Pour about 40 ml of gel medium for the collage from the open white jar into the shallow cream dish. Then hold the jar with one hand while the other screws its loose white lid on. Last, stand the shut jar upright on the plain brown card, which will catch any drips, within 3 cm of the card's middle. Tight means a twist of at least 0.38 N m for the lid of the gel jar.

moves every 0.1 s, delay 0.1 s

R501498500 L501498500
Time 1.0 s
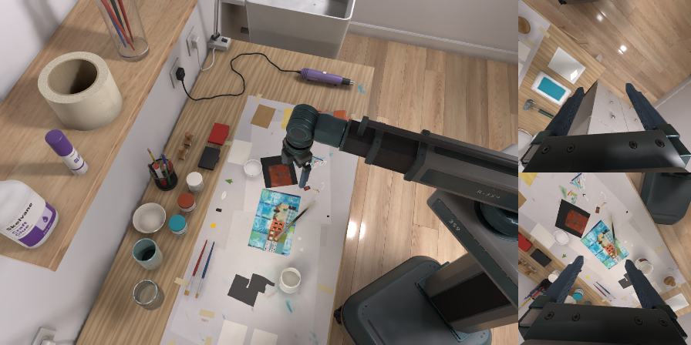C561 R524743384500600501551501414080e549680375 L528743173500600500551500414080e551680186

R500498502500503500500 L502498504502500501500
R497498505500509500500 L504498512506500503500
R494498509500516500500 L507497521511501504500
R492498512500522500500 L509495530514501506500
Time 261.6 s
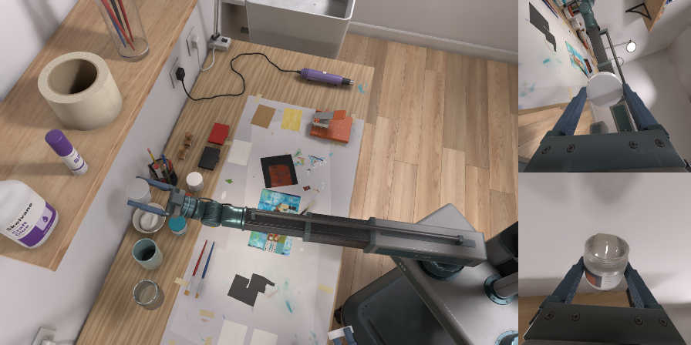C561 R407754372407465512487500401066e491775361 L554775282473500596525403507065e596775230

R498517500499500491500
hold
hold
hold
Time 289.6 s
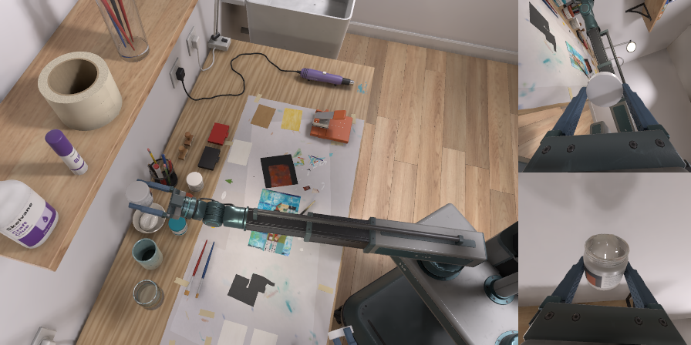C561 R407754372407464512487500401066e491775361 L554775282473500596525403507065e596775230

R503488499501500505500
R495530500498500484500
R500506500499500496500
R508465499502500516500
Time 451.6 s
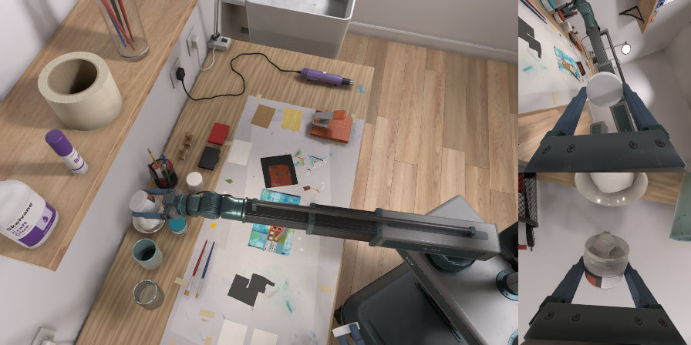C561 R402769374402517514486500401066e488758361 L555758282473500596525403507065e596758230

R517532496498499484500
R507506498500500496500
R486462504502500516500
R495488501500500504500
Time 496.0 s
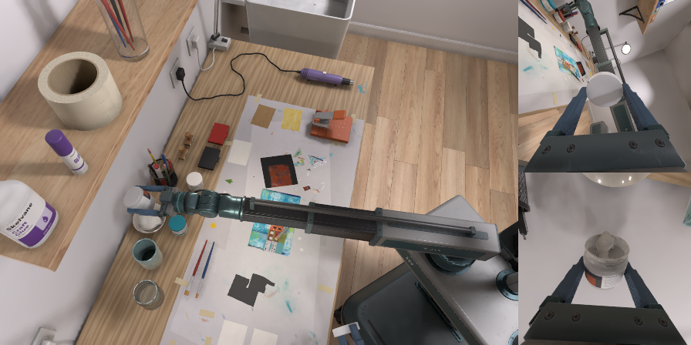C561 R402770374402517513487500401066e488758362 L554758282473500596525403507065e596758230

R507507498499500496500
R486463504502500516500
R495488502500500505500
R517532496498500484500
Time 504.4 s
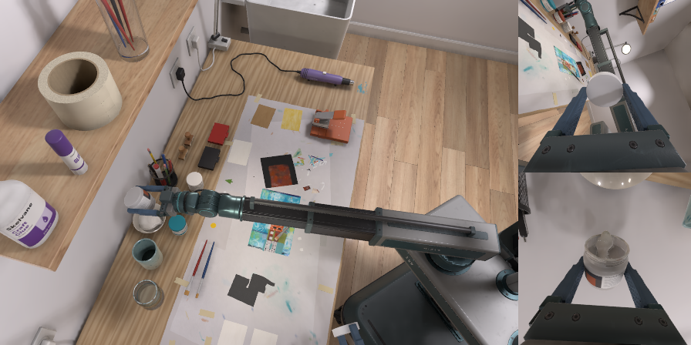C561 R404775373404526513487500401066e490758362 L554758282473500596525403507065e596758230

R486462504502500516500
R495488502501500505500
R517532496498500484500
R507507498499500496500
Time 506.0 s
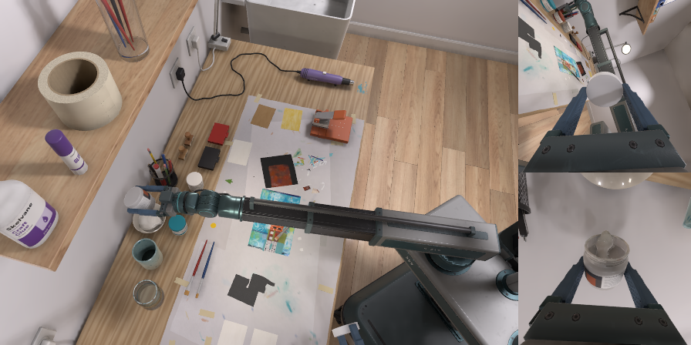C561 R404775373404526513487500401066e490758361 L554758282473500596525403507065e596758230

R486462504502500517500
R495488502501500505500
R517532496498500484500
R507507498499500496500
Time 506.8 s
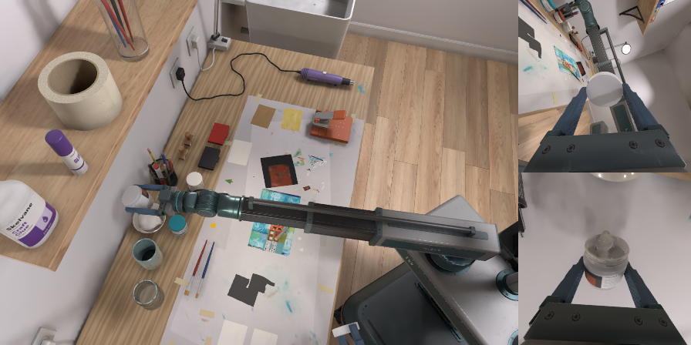C561 R402771374403520513487500401066e488758362 L554758282473500596525403507065e596758230

R507511498
hold
hold
hold
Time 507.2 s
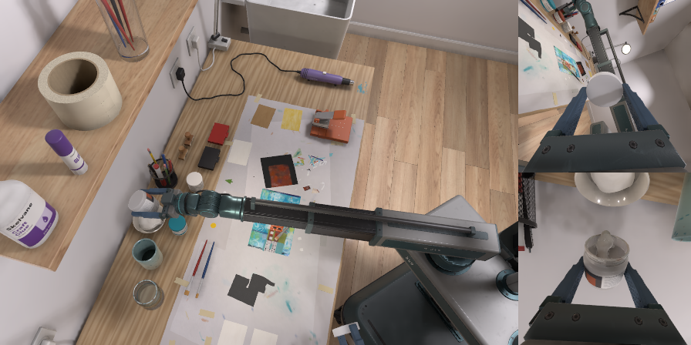C561 R404775374404526513487500401066e489758362 L554758282473500596525403507065e596758230

hold
hold
R492474502502500511500
R488460504503500518500
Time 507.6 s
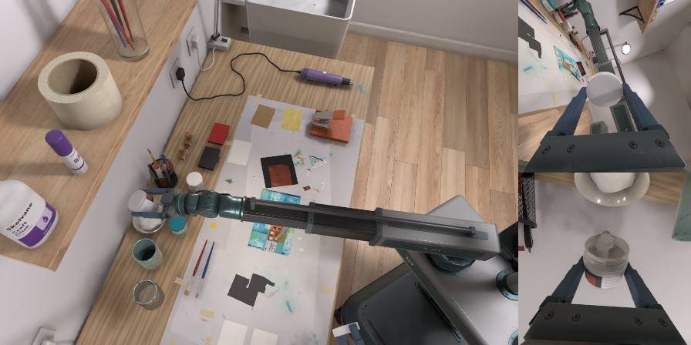C561 R402772374403521513487500401066e488758362 L554758282473500596525403507065e596758230

R504498499500500500500
R522539494497500481500
R508509498499500495500
R486463505502500516500
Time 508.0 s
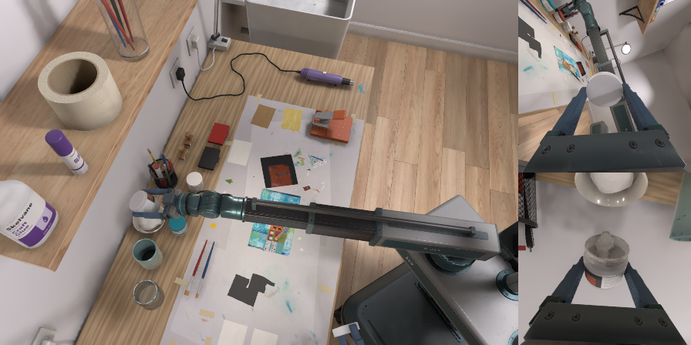C561 R405774373404525513487500401066e490758361 L554758282473500596525403507065e596758230

R495488502501500505500
R517532495498500484500
R508506498499500496500
R486462504502500517500
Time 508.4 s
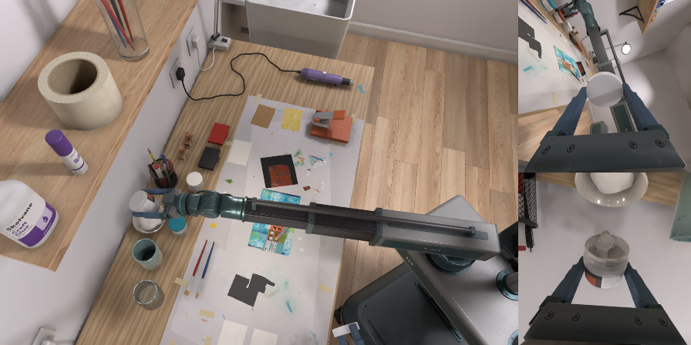C561 R405774373404525513487499401066e490758362 L554758282473500596525403507065e596758230

R495488502501500505500
R517532496498500484500
R508507498500500496500
R486463504502500516500
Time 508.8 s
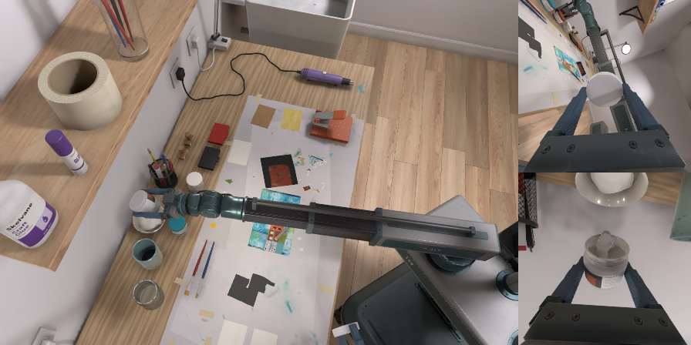C561 R405774373404525513487500401066e490758362 L554758282473500596525403507065e596758230

R495488501500500505500
R516532496498500484500
R507506498500500496500
R486462504502501516500
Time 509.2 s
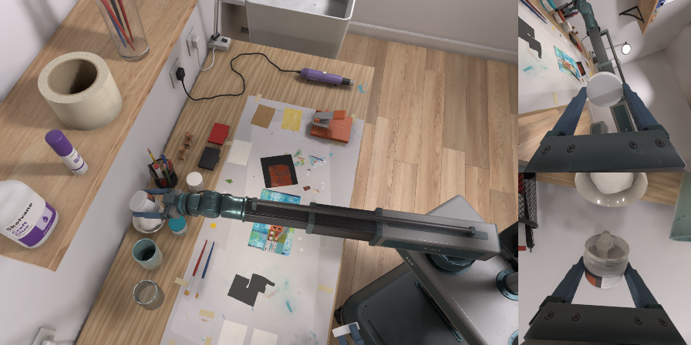C561 R405774373404525513487500401066e490758362 L554758282473500596525403507065e596758230

R495488502500500505500
R516532496498500484500
R507507498500500496500
R486462504502500516500
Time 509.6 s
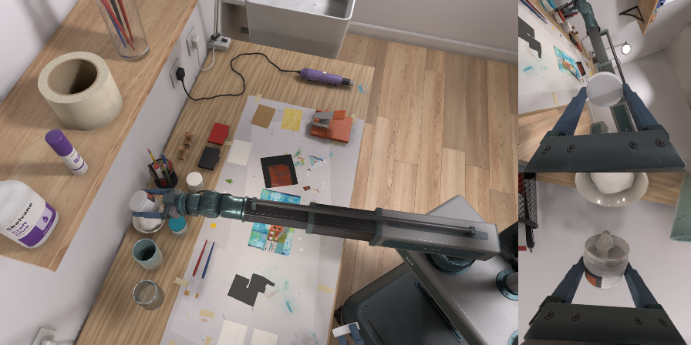C561 R405774373404525513486500401066e490758361 L554758282473500596525403507065e596758230

R495488502501500505500
R517532496498500484500
R508507498499500496500
R486462504502500517500
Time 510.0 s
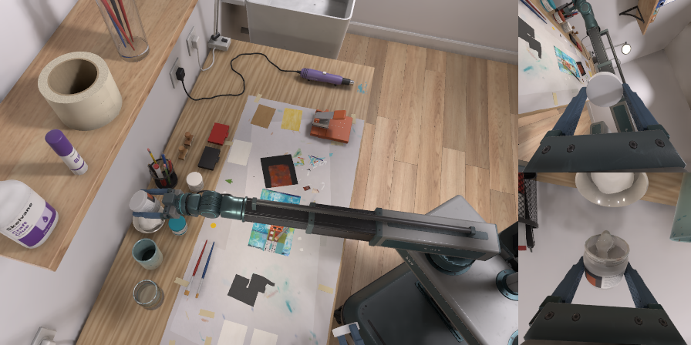C561 R405774373404525513487499401066e490758362 L554758282473500596525403507065e596758230

R495488502501500505500
R516532495498500484500
R507507498499500496500
R486462504502500516500
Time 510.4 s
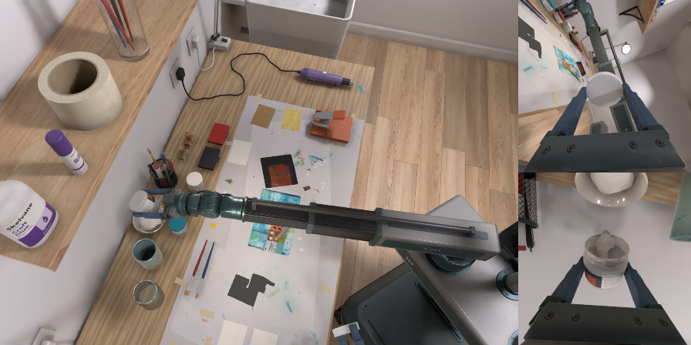C561 R405774373404525513487499401066e490758361 L554758282473500596525403507065e596758230

R495488502501500505500
R517532496498500484500
R507507498500500496500
R486462504502500516500
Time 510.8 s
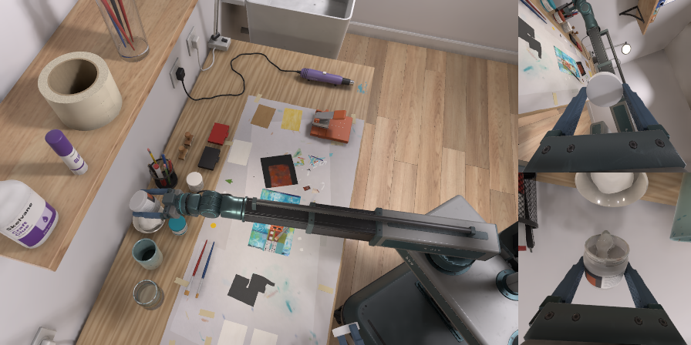C561 R405774373404525513487500401066e490758362 L554758282473500596525403507065e596758230

R495488501500500505500
R517532496498500484500
R507507498500500496500
R486462504502500516500
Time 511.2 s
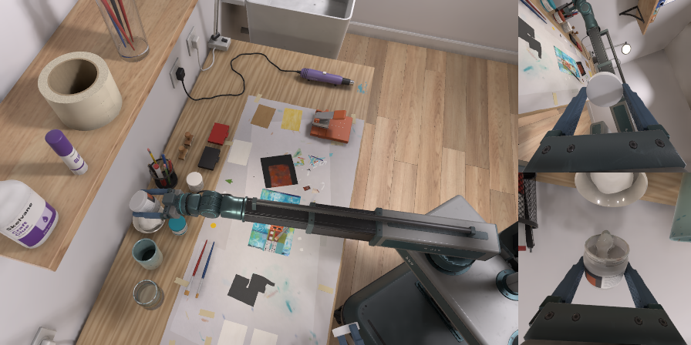C561 R405774373404525513487500401066e490758361 L554758282473500596525403507065e596758230

R495488502500500505500
R517532496498500484500
R507507498500500496500
R486462504502500516500
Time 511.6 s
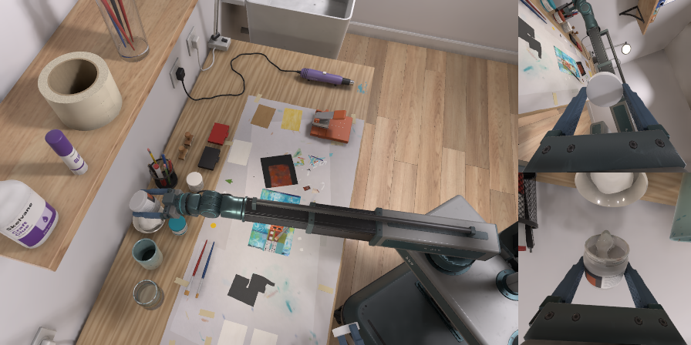C561 R405774373404525513487500401066e490758362 L554758282473500596525403507065e596758230

R495488502501500505500
R517532496498500484500
R507506498499500496500
R486462504502500517500
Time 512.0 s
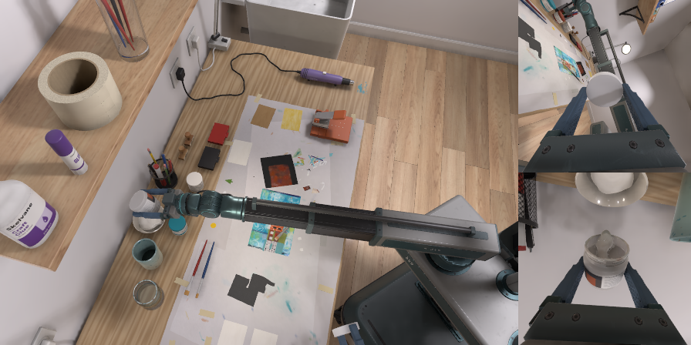C561 R405774373404525513487499401066e490758362 L554758282473500596525403507065e596758230

R495488502501500505500
R517532496498500484500
R507507498499500496500
R486463504502501516500
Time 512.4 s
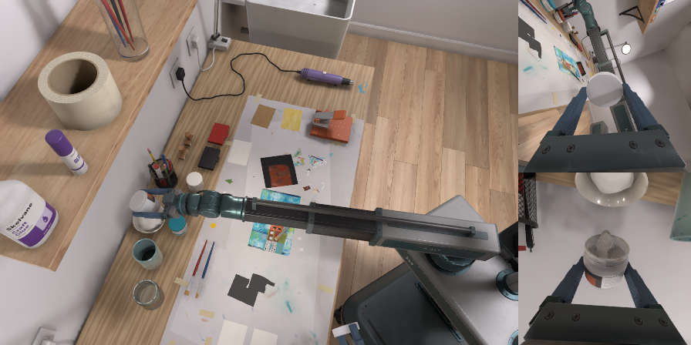C561 R405774373404525513487499401066e490758362 L554758282473500596525403507065e596758230

R495488502501500505500
R517532495498500484500
R507506498500500496500
R486462504502500516500
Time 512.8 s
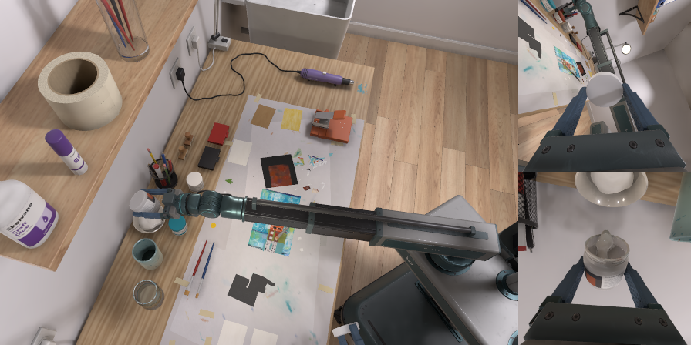C561 R405774373404525513486500401066e490758361 L554758282473500596525403507065e596758230

R495488502501500505500
R517532496498500484500
R507507498499500496500
R485460504502500517500
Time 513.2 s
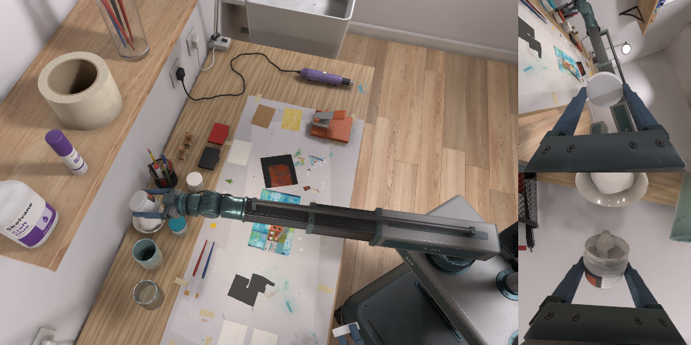C561 R405774373404525513487500401066e490758361 L554758282473500596525403507065e596758230

R488476504502500510500
R506516499499500491500
R512525497498500488500
R507511498499500494500
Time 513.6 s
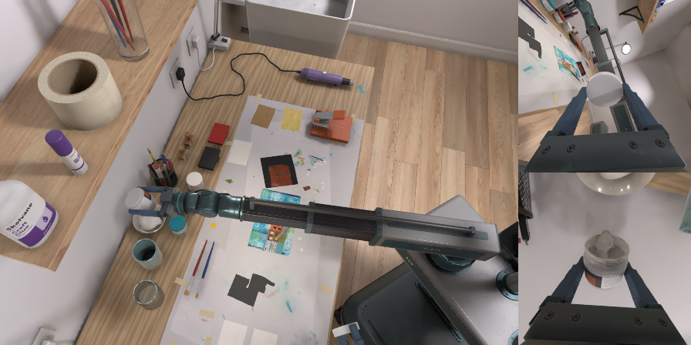C561 R403774374404524513487500401066e489758362 L554758282473500596525403507065e596758230

hold
hold
hold
hold
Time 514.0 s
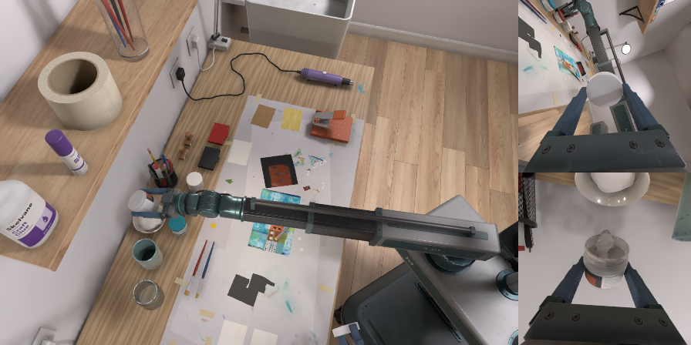C561 R404775374404526513487500401066e489758362 L554758282473500596525403507065e596758230

hold
hold
hold
hold
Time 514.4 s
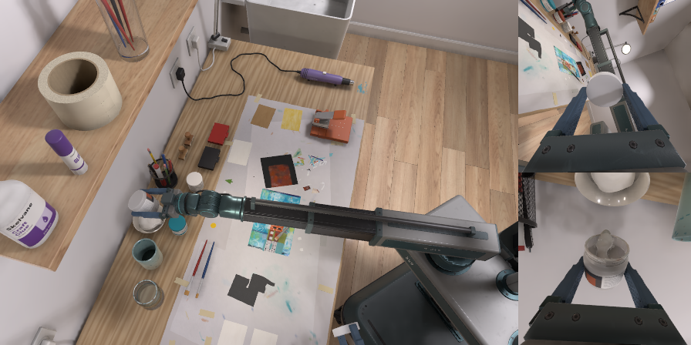C561 R404775374404526513487500401066e489758362 L554758282473500596525403507065e596758230

hold
R492474502502500511500
R488460503502500518500
R504498499500500500500
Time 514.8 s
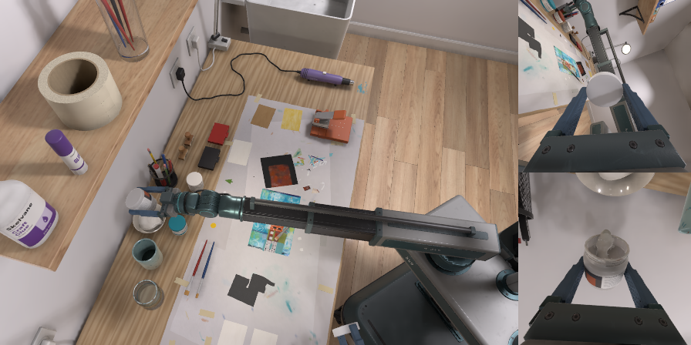C561 R401767374402514513487500401066e488758362 L554758282473500596525403507065e596758230

R522539495497500481500
R508509498499500495500
R486463504502500516500
R495488501501500505500
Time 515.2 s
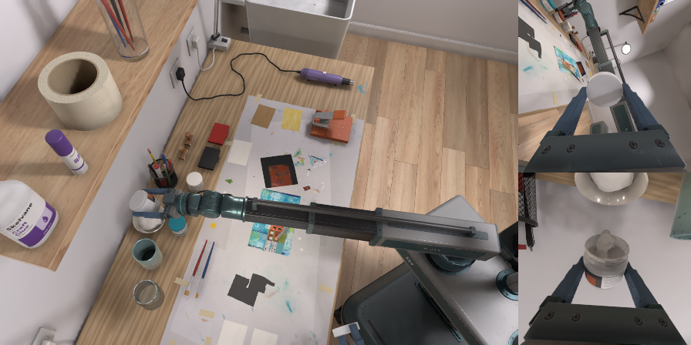C561 R402769374402517513487499401066e489758362 L554758282473500596525403507065e596758230

R517532496498500484500
R507507498500500496500
R486463504502500516500
R495488501501500505500
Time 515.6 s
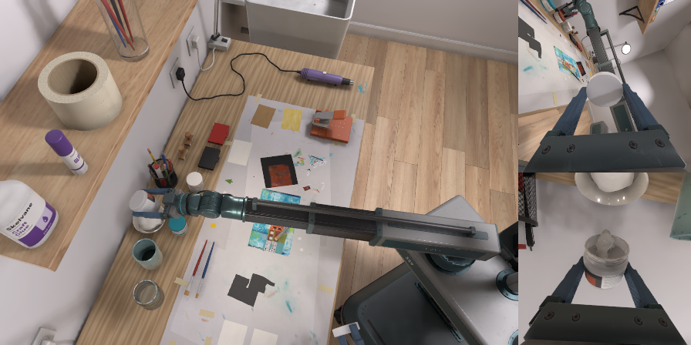C561 R402769374402517513487500401066e488758362 L554758282473500596525403507065e596758230

R517532496498500484500
R507507498499500496500
R486463504502500516500
R495488502501500505500
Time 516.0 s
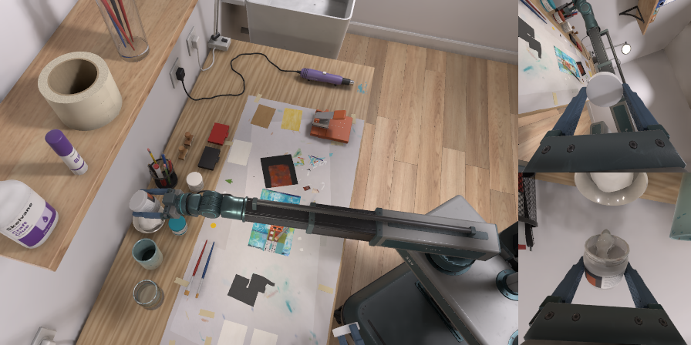C561 R402769374402517513487500401066e488758362 L554758282473500596525403507065e596758230

R517532496498500484500
R508506498499500496500
R486462504502500517500
R495488502501500505500
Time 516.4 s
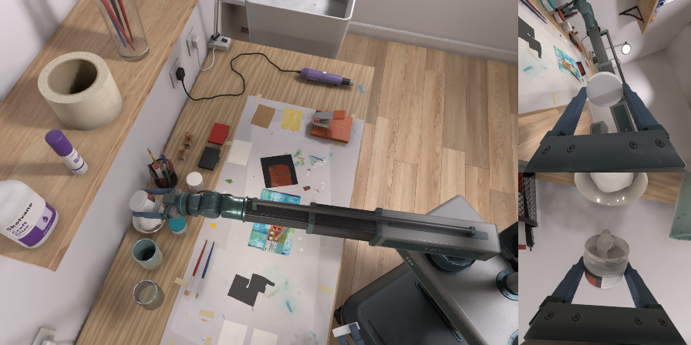C561 R402769374402517513487499401066e489758362 L554758282473500596525403507065e596758230

R516532496498500484500
R507507498500500496500
R486463504502500516500
R495488502501500505500
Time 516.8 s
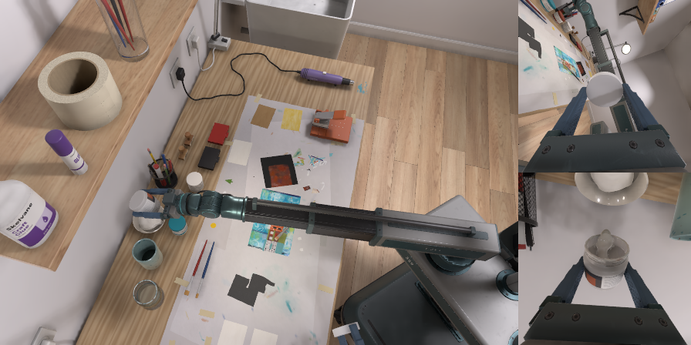C561 R402769374402517513487500401066e488758362 L554758282473500596525403507065e596758230

R517532496498500484500
R507506498499500496500
R486462504502501517500
R495488502501500505500
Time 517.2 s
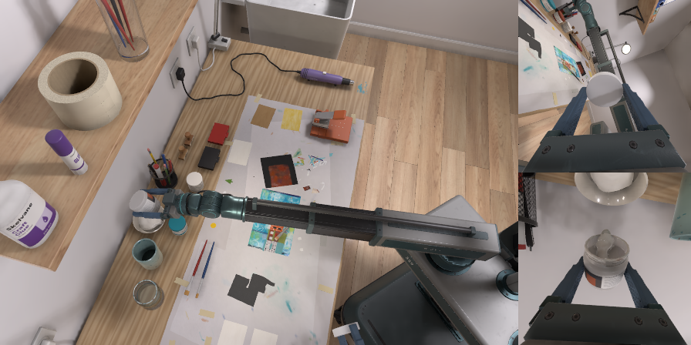C561 R402769374402517513486500401066e489758362 L554758282473500596525403507065e596758230

R517532495498500484500
R507507498499500496500
R486462504502500516500
R495488502501500505500
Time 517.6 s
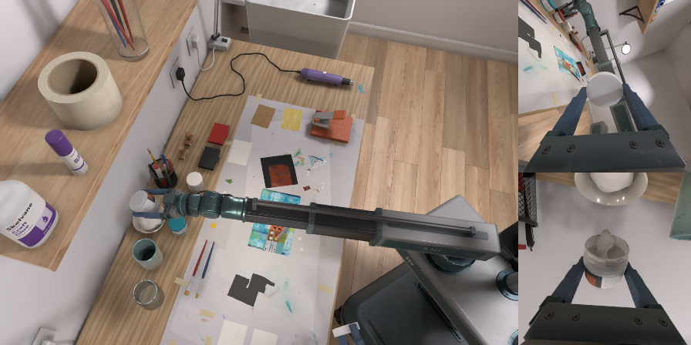C561 R402769374402517513487499401066e489758362 L554758282473500596525403507065e596758230

R517532496498500484500
R507507498499500496500
R486462504502500516500
R495488502501500505500
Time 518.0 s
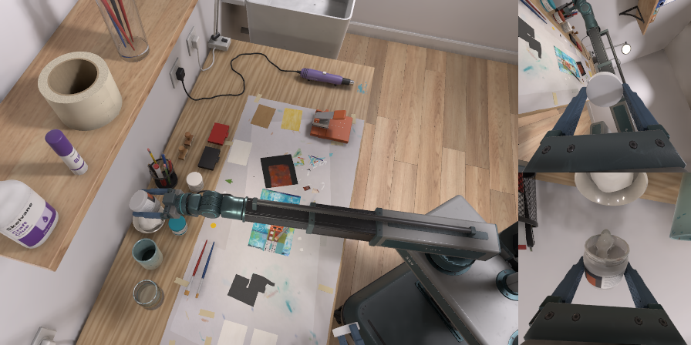C561 R402769374402517513487499401066e489758362 L554758282473500596525403507065e596758230

R517532496498500484500
R507507498500500496500
R486462504502500516500
R495488501500500505500
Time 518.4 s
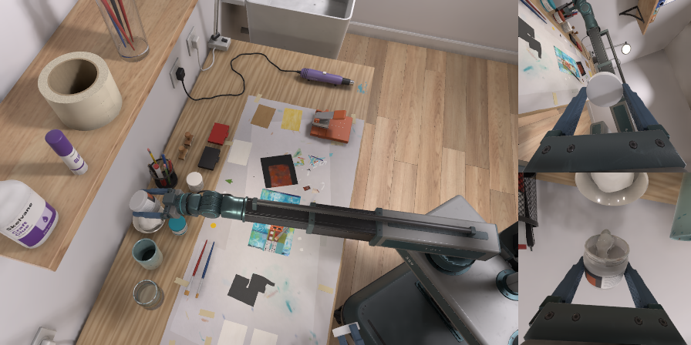C561 R402769374402517513487500401066e489758362 L554758282473500596525403507065e596758230

R517532496498500484500
R507506498500500496500
R486462504502500517500
R495488502500500505500
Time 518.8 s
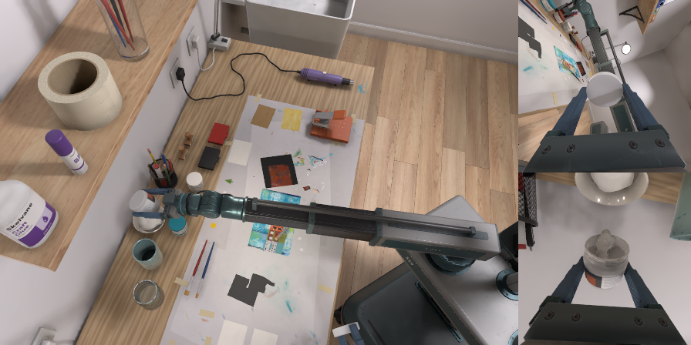C561 R402769374402517513487500401066e489758362 L554758282473500596525403507065e596758230

R517532496498500484500
R507507498500500496500
R486462504502500516500
R495488502501500505500
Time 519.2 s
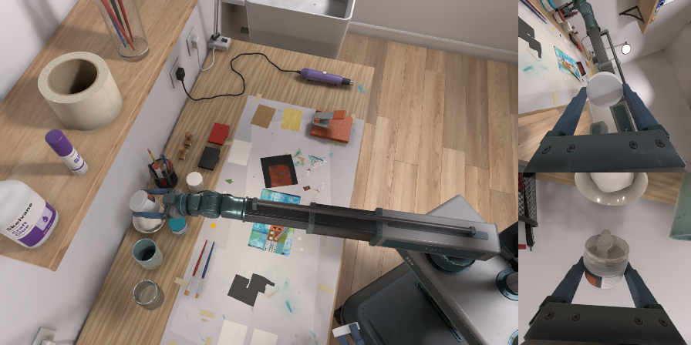C561 R402769374402517513487499401066e489758362 L554758282473500596525403507065e596758230

R517532496498500484500
R507507498499500496500
R486462504502500516500
R495488502501500505500
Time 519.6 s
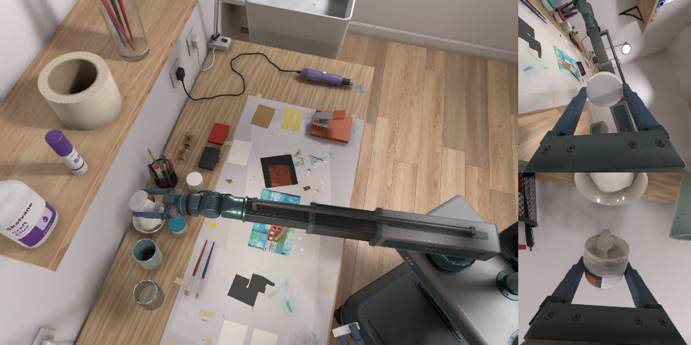C561 R402769374402517513487499401066e489758362 L554758282473500596525403507065e596758230

R517532496498500484500
R507507498499500496500
R486462504502501516500
R495488502501500505500
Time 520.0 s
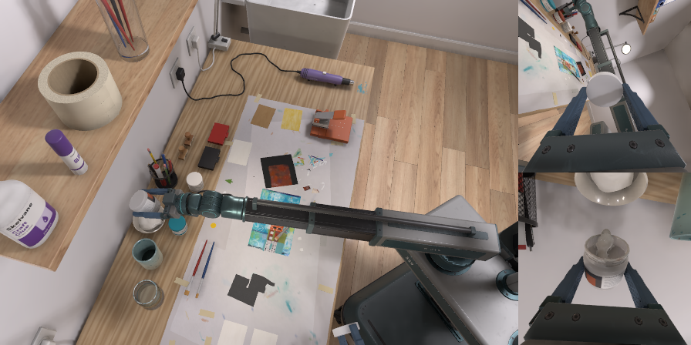C561 R402769374402517513486499401066e489758362 L554758282473500596525403507065e596758230

R517532495498500484500
R507507498500500496500
R485460504503500517500
R488476504501500510500
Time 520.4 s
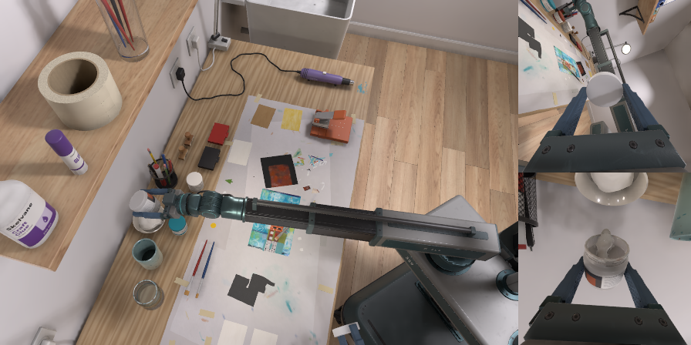C561 R402769374402516513487500401066e488758362 L554758282473500596525403507065e596758230

R506517499498500492500
R512525497498500487500
R507511498
hold
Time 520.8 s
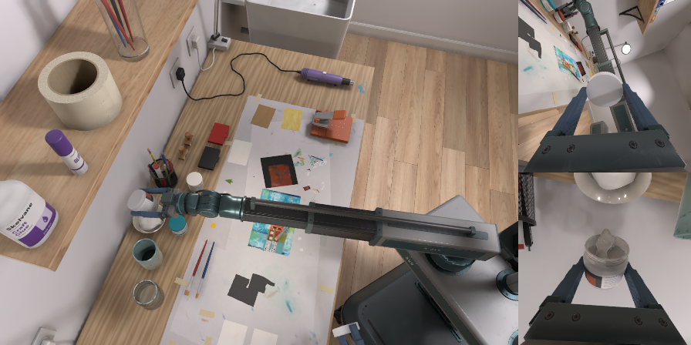C561 R404775374404526513486500401066e489758362 L554758282473500596525403507065e596758230

hold
hold
hold
hold
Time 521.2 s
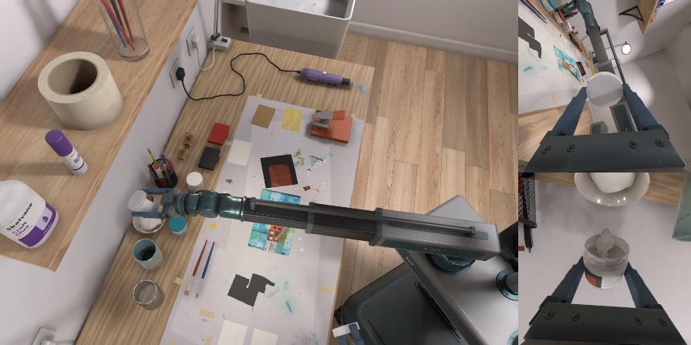C561 R404775374404526513486500401066e489758362 L554758282473500596525403507065e596758230

R492474502502500511500
R488460503503500518500
R504498499500500500500
R522539495497500481500
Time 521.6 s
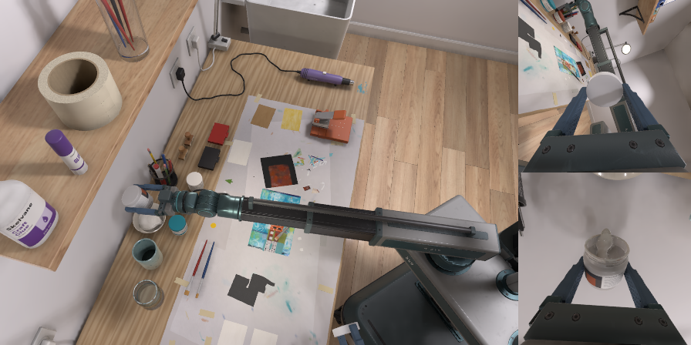C561 R401769374402517513487500401066e488758362 L554758282473500596525403507065e596758230

R508509498499500495500
R486463504502500516500
R495488501501500505500
R517532496498500484500
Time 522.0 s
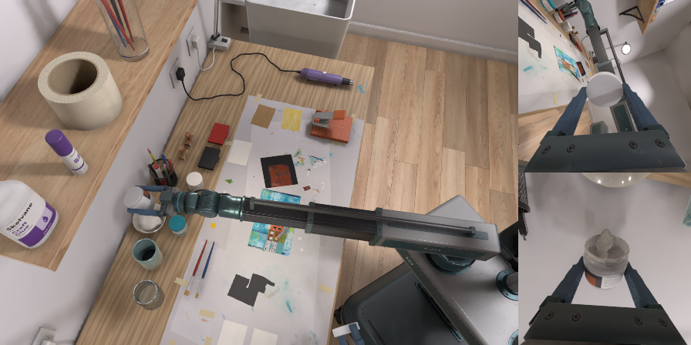C561 R402770374402518513487500401066e488758362 L554758282473500596525403507065e596758230

R508507498499500496500
R486462504502500517500
R495488502501500505500
R517532496498500484500
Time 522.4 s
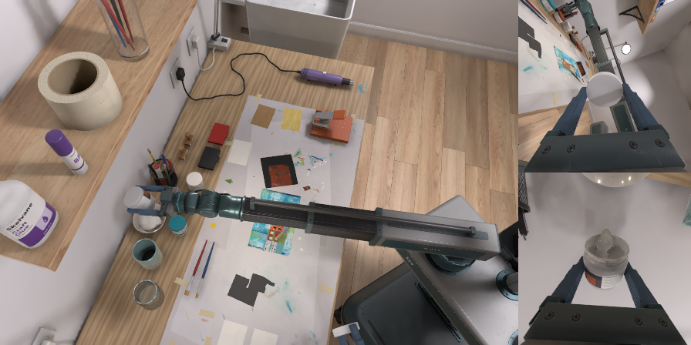C561 R402770374402517513487500401066e488758362 L554758282473500596525403507065e596758230

R507507498500500496500
R486462504502500516500
R495488502500500505500
R517532496498500484500
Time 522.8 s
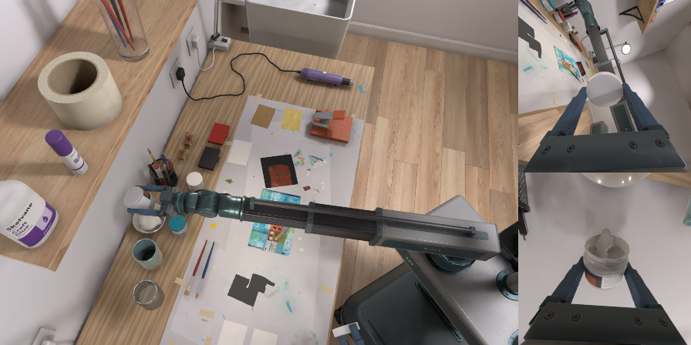C561 R402770374402517513487499401066e488758362 L554758282473500596525403507065e596758230

R507507498500500496500
R486463504502500516500
R495488502500500505500
R517532496498500484500
